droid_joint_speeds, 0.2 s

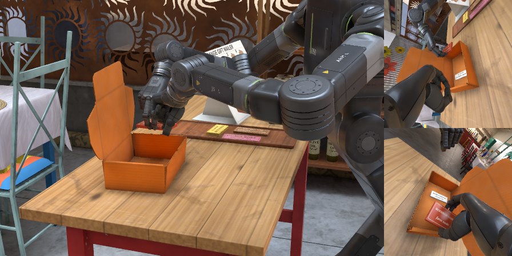R joints 37 38 -30 96 68 -76 -28, 489 -188 129, 0 2 -100, 52 85 1, 53, tips 15 11 124, 24 79 125, 6 80 125, -10 43 56, -22 42 51. L joints 64 43 -70 103 80 -50 -40, 487 76 173, 35 -7 -94, -5 99 -9, 0, tips 16 -41 106, 20 -50 107, 6 -45 63, -10 -43 56, -22 -42 51. Torso joints 357. Base. Camera 550 1334 574, -10 -95 -29, -99 11 0

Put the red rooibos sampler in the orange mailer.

[0.43, -0.56, -0.34, -0.52, -0.11, -0.07, -0.25, 0.60, 0.000, 0.000, 0.000, 0.000, 0.000, 0.000, 0.000, 0.000, 0.000, 0.000, 0.000, 0.000, 0.000, 0.000, 0.000, 0.00, 0.00, 0.00, 0.01, 0.00, 0.00, 0.00, 1.00, 0.000, 0.000, 0.000, 0.000, 0.000, 0.000, 0.000, 0.000, 0.000, 0.000, 0.000, 0.000, 0.000, 0.000, 0.000, 0.000, 0.000, 0.000, 0.00]
